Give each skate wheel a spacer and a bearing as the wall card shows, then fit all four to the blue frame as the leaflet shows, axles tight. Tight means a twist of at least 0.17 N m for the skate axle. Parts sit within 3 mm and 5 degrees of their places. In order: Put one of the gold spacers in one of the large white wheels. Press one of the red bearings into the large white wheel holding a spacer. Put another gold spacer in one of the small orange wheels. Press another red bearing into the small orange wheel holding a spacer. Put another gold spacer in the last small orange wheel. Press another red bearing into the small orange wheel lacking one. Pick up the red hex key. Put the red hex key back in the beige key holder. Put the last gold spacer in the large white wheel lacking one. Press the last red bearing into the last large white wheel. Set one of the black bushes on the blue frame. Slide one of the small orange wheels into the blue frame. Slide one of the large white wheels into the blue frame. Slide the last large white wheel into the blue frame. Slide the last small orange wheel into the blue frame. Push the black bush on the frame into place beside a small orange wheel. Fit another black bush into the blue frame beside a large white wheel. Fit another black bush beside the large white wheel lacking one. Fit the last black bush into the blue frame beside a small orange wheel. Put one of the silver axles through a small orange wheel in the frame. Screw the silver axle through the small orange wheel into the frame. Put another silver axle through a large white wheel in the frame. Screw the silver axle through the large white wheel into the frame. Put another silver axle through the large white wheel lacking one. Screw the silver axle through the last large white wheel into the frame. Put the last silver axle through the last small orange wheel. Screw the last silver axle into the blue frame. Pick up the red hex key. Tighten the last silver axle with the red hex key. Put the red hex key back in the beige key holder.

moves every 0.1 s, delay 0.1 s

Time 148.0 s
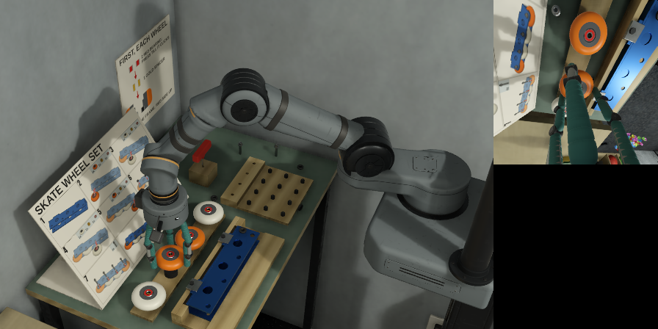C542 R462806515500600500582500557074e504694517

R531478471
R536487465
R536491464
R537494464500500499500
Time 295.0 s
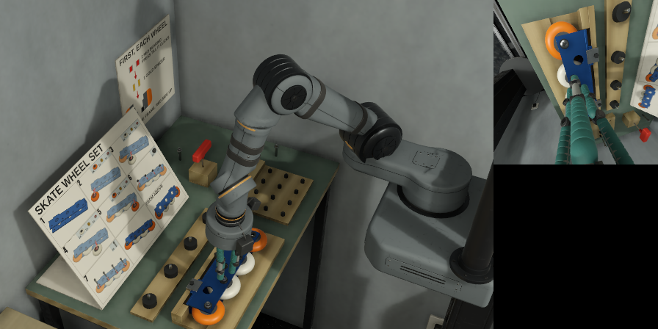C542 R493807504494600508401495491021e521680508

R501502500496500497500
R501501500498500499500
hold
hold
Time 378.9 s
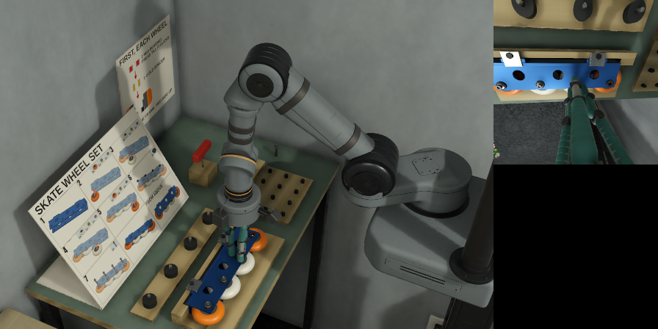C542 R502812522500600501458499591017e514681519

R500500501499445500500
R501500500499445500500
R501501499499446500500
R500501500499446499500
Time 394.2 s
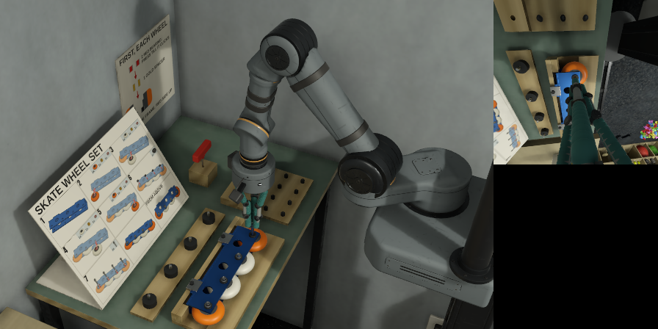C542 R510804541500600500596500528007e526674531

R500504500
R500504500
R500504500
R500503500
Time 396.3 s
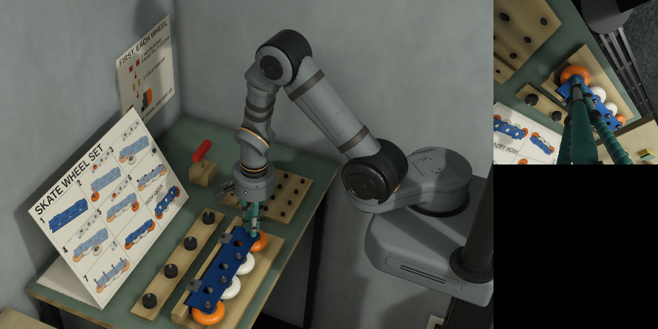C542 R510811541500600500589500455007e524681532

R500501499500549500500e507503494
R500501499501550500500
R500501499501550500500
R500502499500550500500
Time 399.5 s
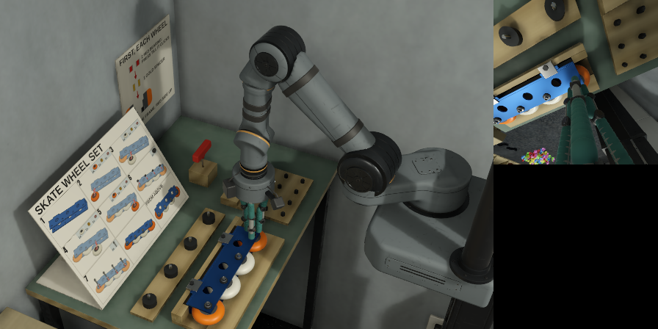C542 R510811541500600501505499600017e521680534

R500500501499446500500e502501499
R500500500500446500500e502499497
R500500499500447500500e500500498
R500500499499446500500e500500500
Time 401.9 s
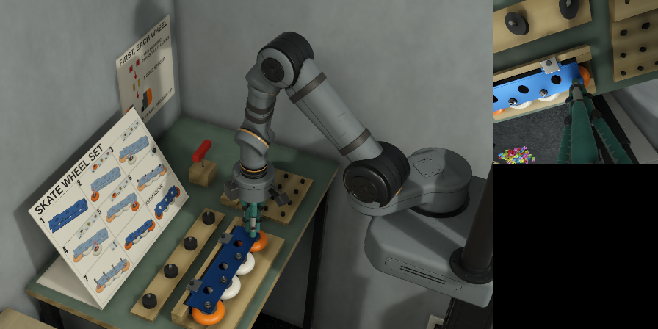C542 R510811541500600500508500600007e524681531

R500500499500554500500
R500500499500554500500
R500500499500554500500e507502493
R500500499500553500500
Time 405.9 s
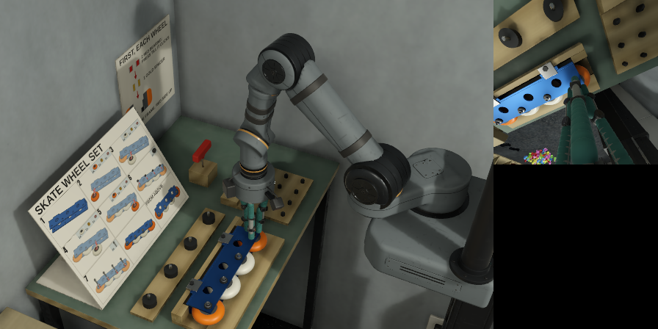C542 R510811541500600500507500600017e525682530

R500500500500447500500
R500500500500447500500
R500500500499447500500
R500500500499447500500
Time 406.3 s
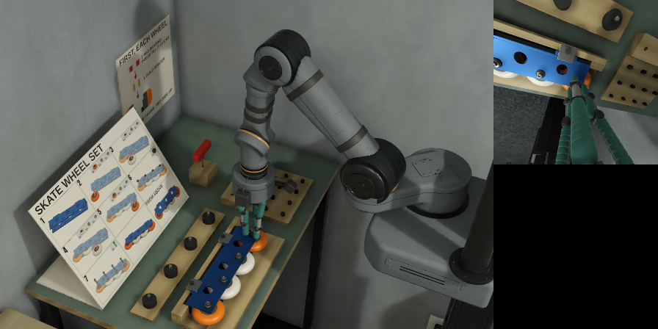C542 R510811541500600500433500575017e523681532

R500500500500447500500
R500500500500447500500e498499500
R500500500499447500500
R500500500499447500500e497499503
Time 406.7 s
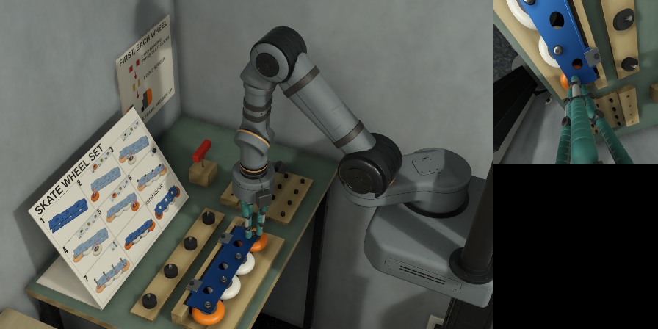C542 R510811541500600500400500504017e521680534

R500500501500450500496
R500500500500467501500
R500500499500490500483
R500500500499519500500e506502495
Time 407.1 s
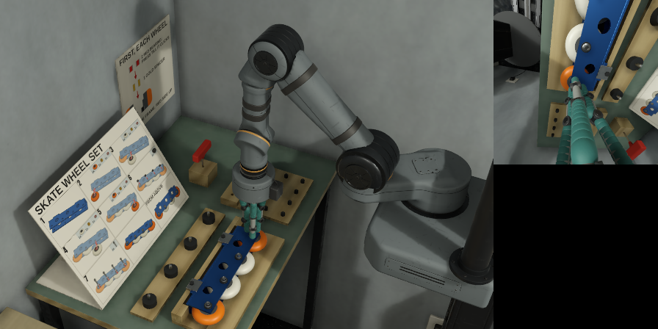C542 R510811541500600500415500448012e520680535

R500500500500542500500
R500500499500552500500
R500500499500554500500e504501495
R500500499500554500500
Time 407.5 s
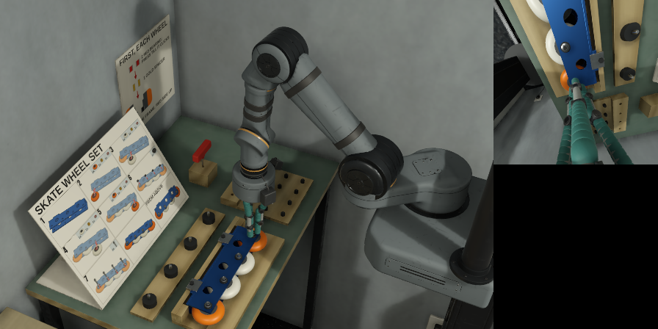C542 R510811541500600500400500505008e522680534

R500500499501554500500
R500500499500554500500
R500500499499553500500
R500500499500553500500e505503494
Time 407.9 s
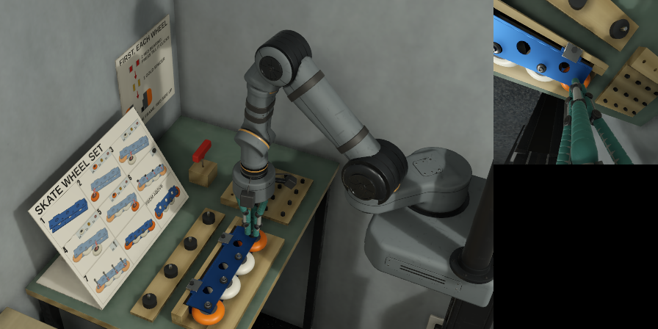C542 R510811541499600500435499576008e523681532

R500500499500553499500
R500500499500553500500
R500500499500553500500
R500500499500553500500
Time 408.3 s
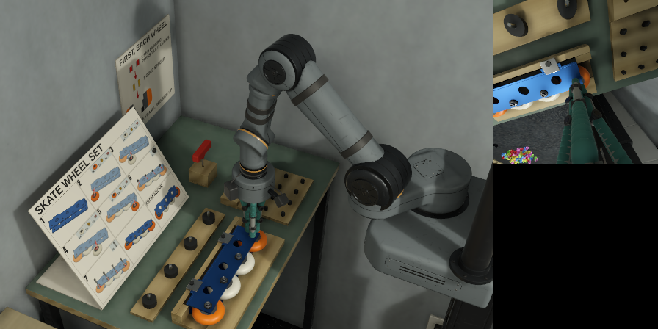C542 R510812541500600500510500600008e525682530

R500500499500553500500
R500500499500553500500
R500500499500553500500
R500500499501554500500e506503492
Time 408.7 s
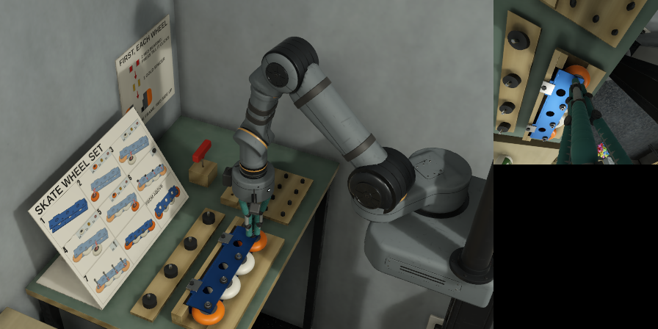C542 R510812541500600500572500570008e527683529

R500500499501554500500
R500500498500553500500
R500500499500553500500
R500500498500553500500
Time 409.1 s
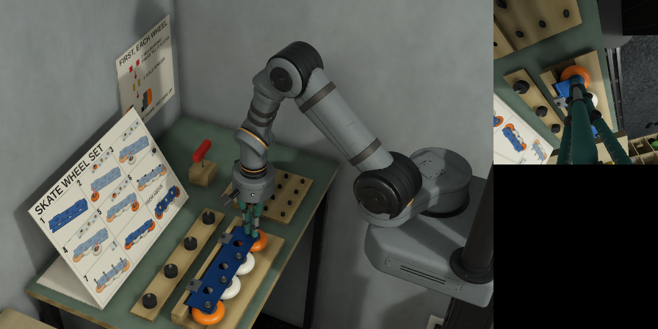C542 R510812541500600500599500486008e529684526

R500500498500553500500
R500500498500553500500
R500500499500553500500
R500500499500553499500
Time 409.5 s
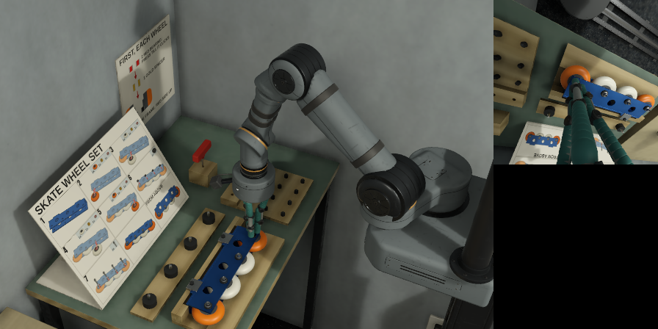C542 R510812541500600500566500425008e530684525

R500500498500553499500
R500500498500553500500
R500500498500550500500
R500500499500531500500
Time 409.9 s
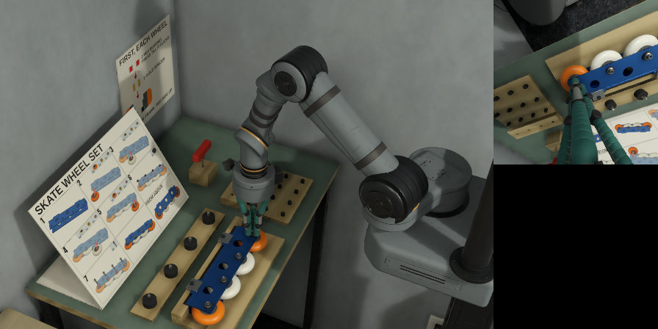C542 R510812541500600500483500401008e531685525

hold
hold
hold
R500500499500499500510
R500500499500495500509e501503498
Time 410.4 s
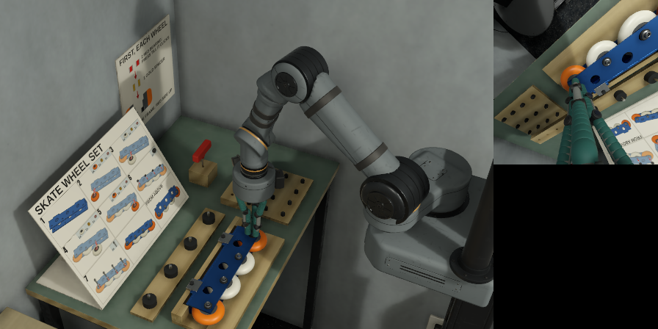C542 R510812541500600500465500406008e531685524

R500500499500477500500
R500501500500459500500
R499501500500449500500
R499500501500447500500
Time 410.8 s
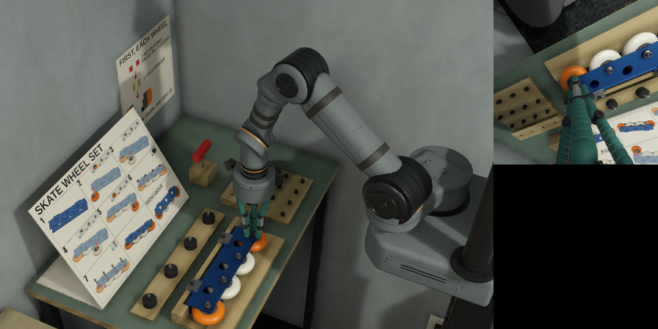C542 R510812540500600500497500400017e531686524

R500499500499447500500
R501499500499447500500
R500500500500447500500
R500500500500447501500e499498502
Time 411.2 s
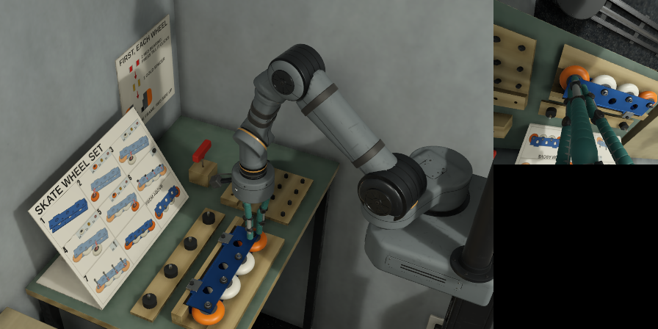C542 R510812541501600500569500428017e529684525

R500500500499447500500
R500500500499446500500
R499500501499446500500
R500500500500447500500
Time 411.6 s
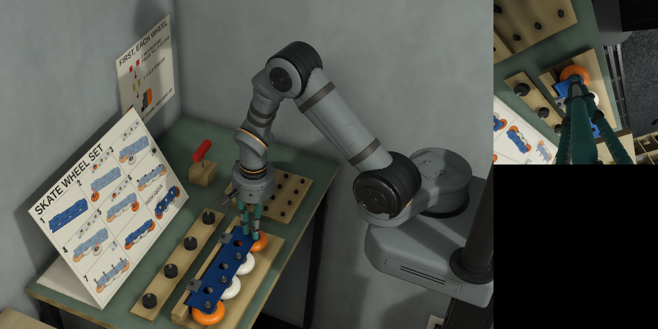C542 R510812541500600500600500500017e528684526

R500500500500447500500e498499501
R501500500499447500500
R500500500499447500500
R500500501499447500500
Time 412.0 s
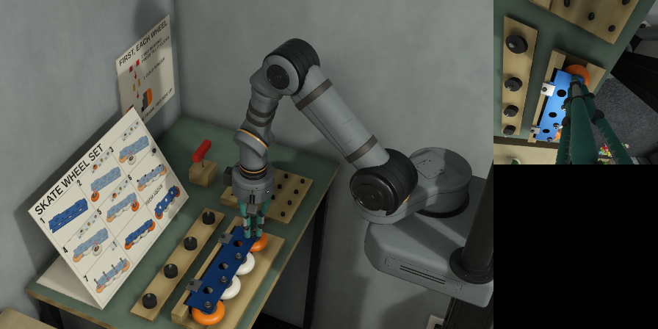C542 R510812541500600500570499572017e527683528

R500501500499447500500
R500500500500447501500
R500500499500447500500
R500500500500447500500e497498503
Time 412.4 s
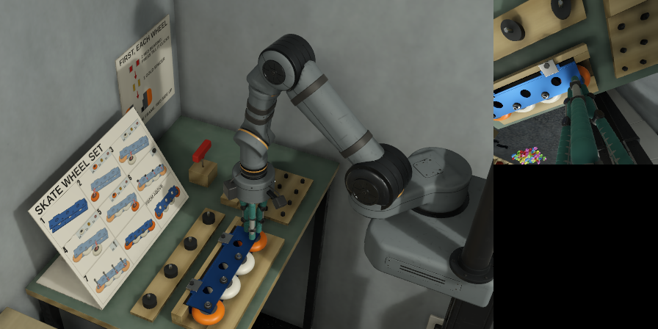C542 R510812541500600500497500600017e525682530

R500500500499447500500
R500500500499447500500
R500500500500447500500
R500500500500447500500
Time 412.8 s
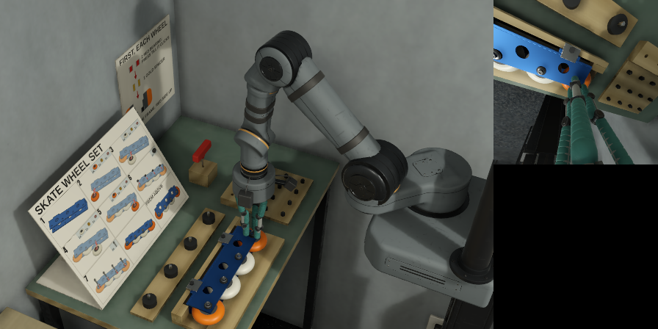C542 R510812541500600500426500568017e523681532

R500500500500447500500e498499502
R500500501499447500500
R500500500499447500500
R500500500500450500496
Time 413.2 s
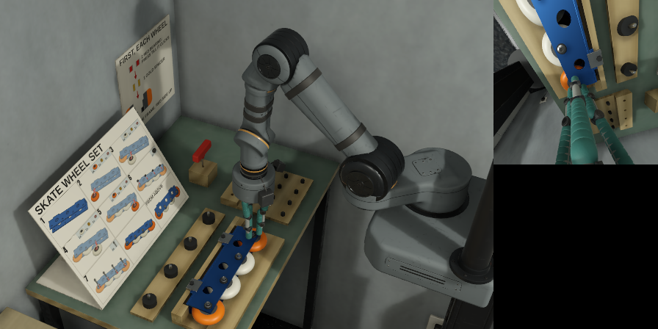C542 R510812541500600500400500494017e522681534

R500500500500467500500
R500500499500490500484
R500500500500519500500
R500500500500541500500e504502496
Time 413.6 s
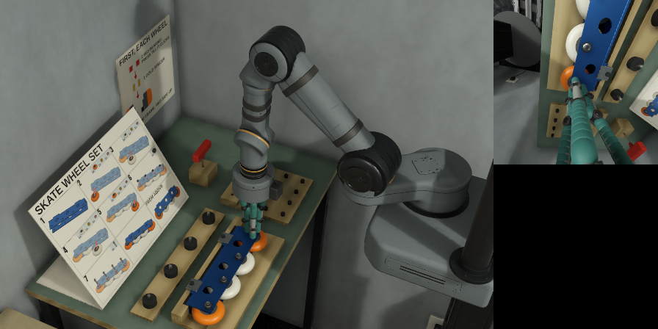C542 R510812541500600500414500449011e521680535

R500500499500552500500
R500500499500554500500
R500500499500554500500
R500500499500554499500e504503494
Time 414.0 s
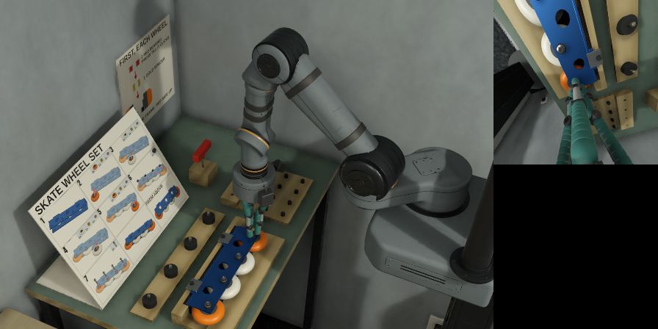C542 R510812541499600500401499516008e522681534

R500500499500553499500
R500500499500553500500
R500500499500554501500
R500500499500554500500
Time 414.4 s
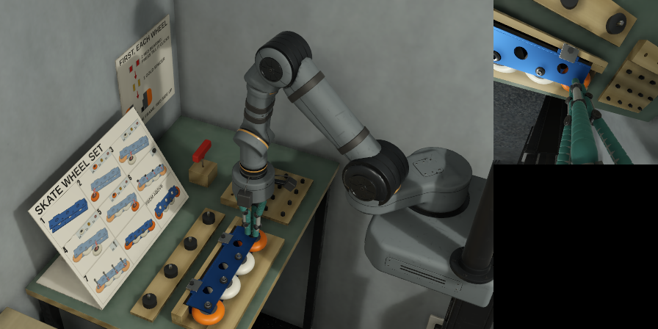C542 R510812541500600500443500582007e524681532

R500500499500554500500e506503494
R500500499500554500500
R500500499500553500500
R500500499500553500500
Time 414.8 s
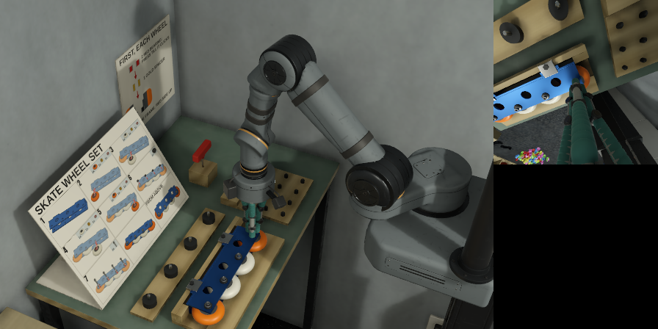C542 R510812541500600500520500598007e526682529

R500500499500553500500
R500500499500553500500
R500500499500553500500
R500500499500554500500
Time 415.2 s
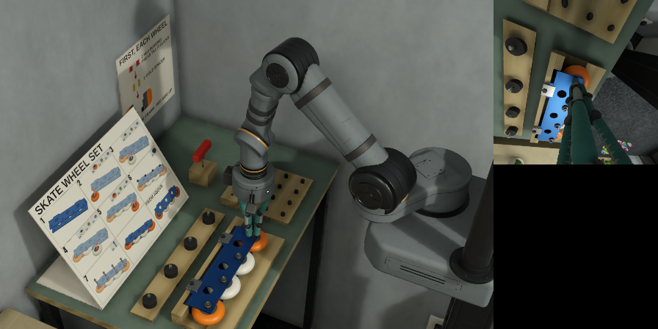C542 R510812541500600500584500554007e527683528

R500500499500554499500e506505493
R500500499500554499500
R500500499501553500500
R500500499501553500500
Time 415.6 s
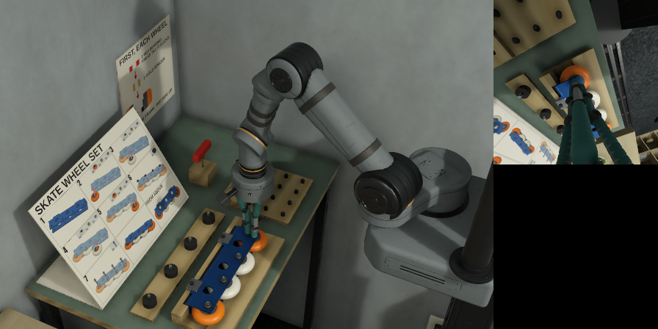C542 R510812541501600500597499476007e529685526

R500500499500553500500
R500500499500553500500
R500500499500554500500
R500500499500553500500
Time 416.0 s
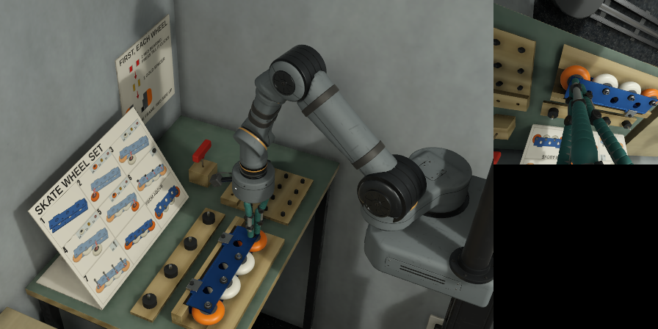C542 R510812541500600500551500414007e530685525

R500500499500553499500
R500500499500550499500
R500500499500531500500
R500500499500511500500
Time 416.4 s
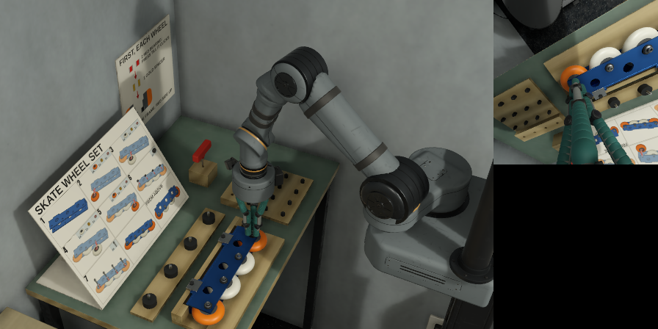C542 R510812541500600499475500403007e531686524

hold
hold
R500500499500499500510
R500500499500495500500
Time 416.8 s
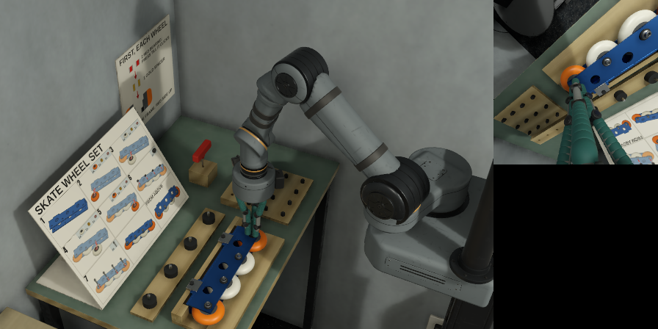C542 R510812541500600500465500406007e531686524

R500500499500477500500
R500501500500458500500
R499501501500449500500
R500500501500447500500
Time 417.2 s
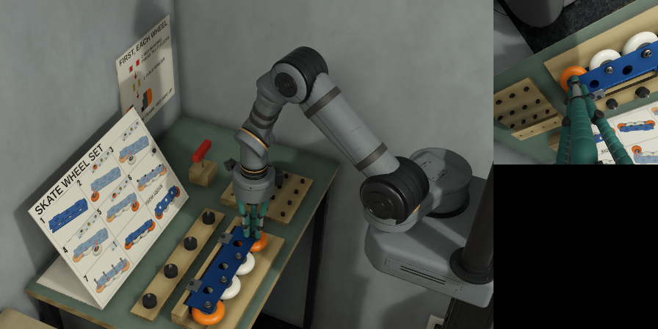C542 R510812540500600500497500400017e531685524

R500499500500446500500e499498500
R500500500499446500500
R500500500499447500500
R500500500499448500500
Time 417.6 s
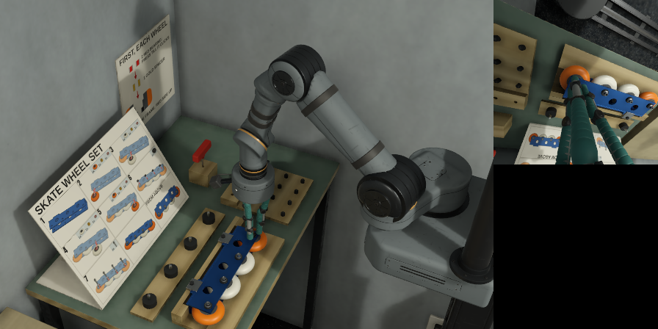C542 R510812541500600500563500422017e530685525

R500500500500447500500
R500500500500447501500
R500500500499447501500
R500500501499447500500e499499503
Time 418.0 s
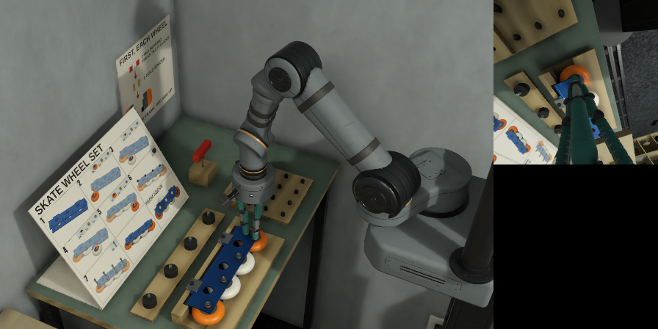C542 R510812541500600501600500500017e528684527

R500500501500447500500
R500500499500447500500
R500500499500447500500
R500500500499447500500
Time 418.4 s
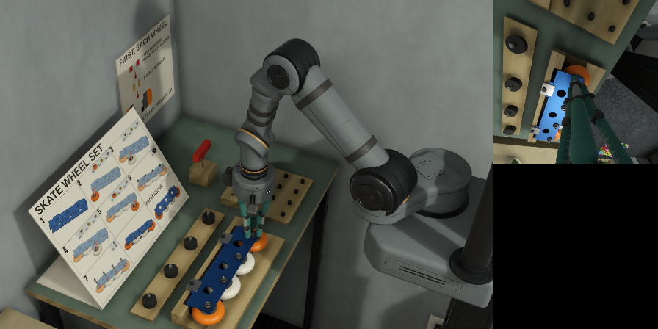C542 R510812541500600501570500572017e527683528

R500500501499447500500
R500500501500447500500
R500500500500447500500
R500500499500447500500
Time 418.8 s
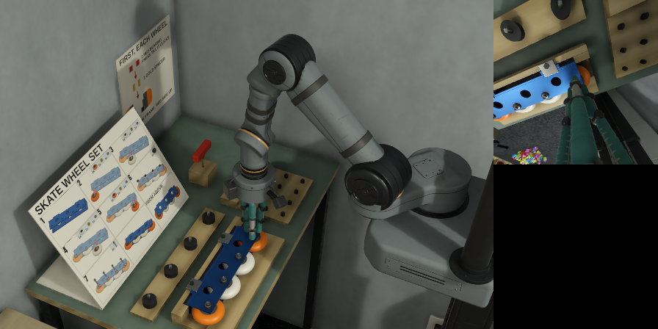C542 R510812541500600500497500600017e525682530

R500500500499447500500e497500504
R500500500499447500500
R500500500500447500500
R501500500500447500500
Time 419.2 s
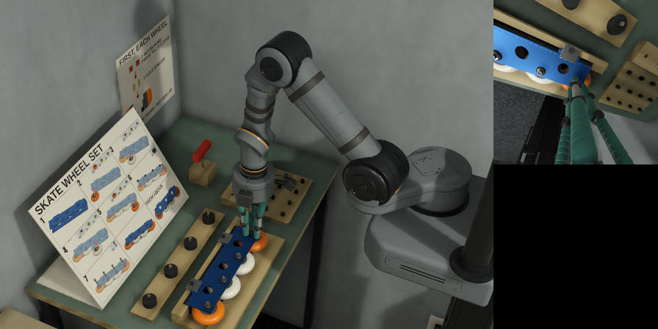C542 R510812541500600500427500568017e523681532

R500500500500447500500
R500500500500447500500
R500500500500447500500e496500503
R500500500499450500496e499501502
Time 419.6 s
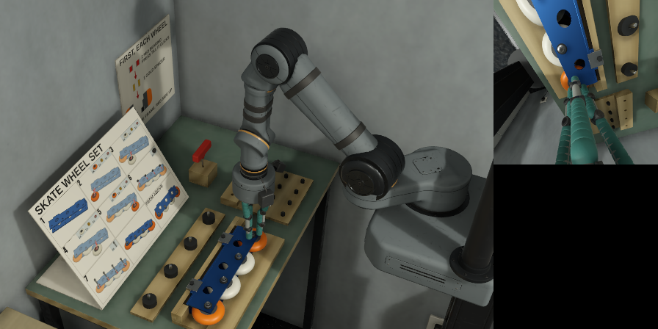C542 R510812541500600500400500495017e521680534

R500500500499467500500
R500500500500489500483
R500500500500518500500
R500500499500542500500
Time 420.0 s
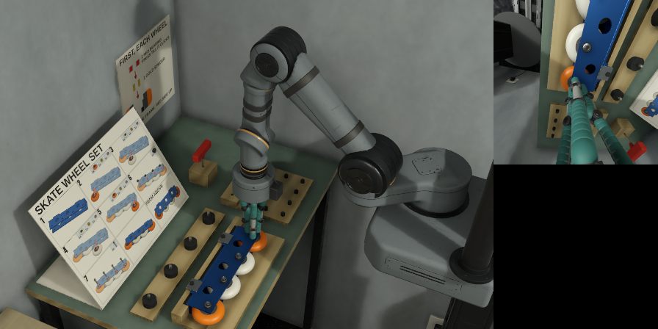C542 R510812541500600500414500449010e521680534

R500500499500552500500
R500500499500554500500e503500497
R500500499500554499500e505502494
R500500499500554499500
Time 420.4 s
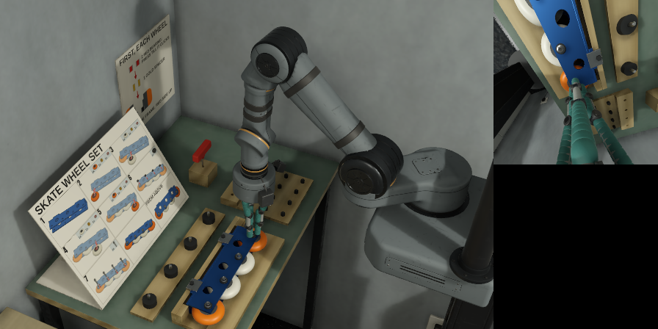C542 R510812541499600500401499516008e522681534

R500500499500553500500
R500500499500553501500
R500500499500553500500
R500500499500553499500e505503493
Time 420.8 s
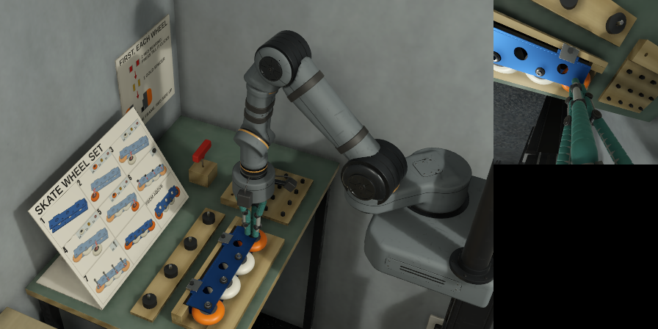C542 R510812541499600500443500582008e523681532

R500500499500554500500
R500500499501553500500
R500500499500553500500
R500500499500553500500
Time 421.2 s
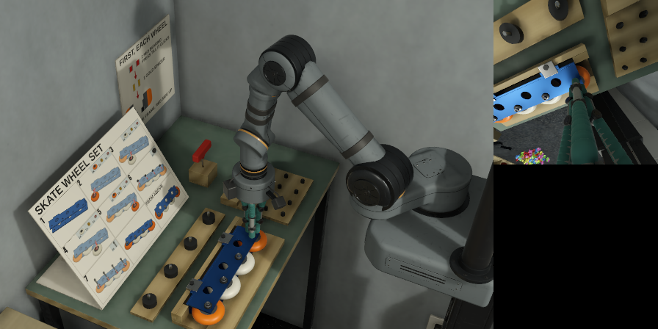C542 R510812541500600500510500599008e525682529

R500500499500554500500
R500500499500553500500
R500500499500553500500
R500500498501553500500
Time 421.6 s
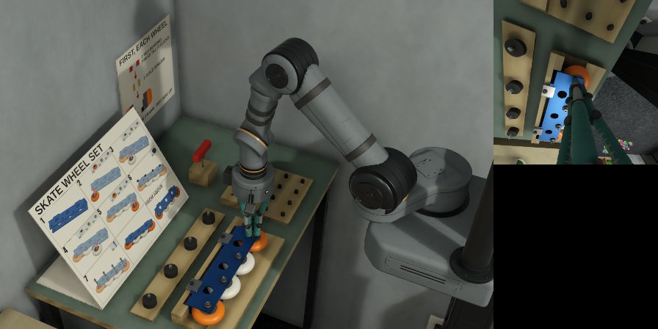C542 R510812541500600500585500553008e527683528

R500500498501553500500
R500500498500553500500
R500500498500553500500
R500500498500553500500e505503495
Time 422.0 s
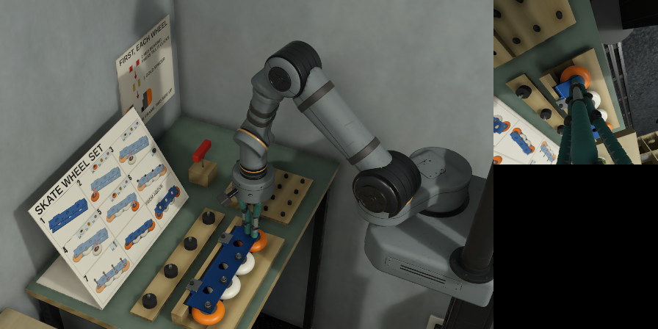C542 R510812541500600500597500476008e528684527

R500500498500553500500
R500500498500553500500
R500500498500553500500
R500500498500553500500
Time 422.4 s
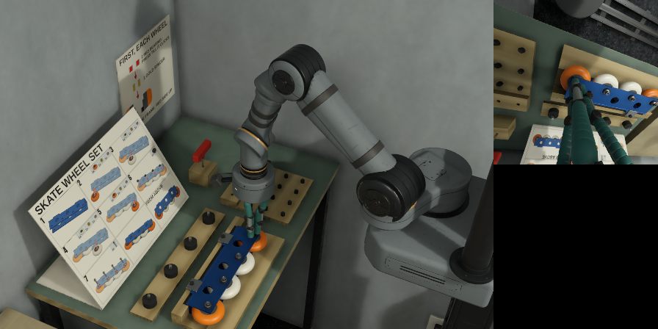C542 R510812541500600500550500414008e530685525

R500500499500553499500
R500500499500549499500
R500500499500531500500
R500500499500511500500
